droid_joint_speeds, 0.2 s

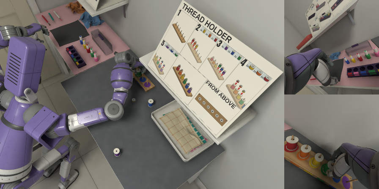R joints 136 47 -70 79 -123 86 -131, 717 -314 54, 3 -1 -100, 93 -38 3, 21, tips 14 26 124, 21 63 125, 4 61 125, -13 57 122. L joints 155 67 -63 128 73 -97 59, 519 245 202, 34 3 -94, -94 -8 -34, 40, tips 15 -19 124, 21 -74 126, 4 -74 125, -13 -74 122. Torso joints 130. Base. Camera -9 -814 1081, 47 31 -83, 55 -84 0

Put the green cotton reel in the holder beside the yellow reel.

[-0.01, 0.00, 0.00, -0.01, 0.00, -0.02, -0.01, 0.93, 0.000, 0.000, 0.000, 0.000, 0.000, 0.000, 0.000, 0.000, 0.000, 0.000, 0.000, 0.000, 0.00, 0.00, 0.00, 0.00, 0.00, 0.00, 0.00, 0.59, 0.000, 0.000, 0.000, 0.000, 0.000, 0.000, 0.000, 0.000, 0.000, 0.000, 0.000, 0.000, 0.000, 0.000, 0.000, 0.00]
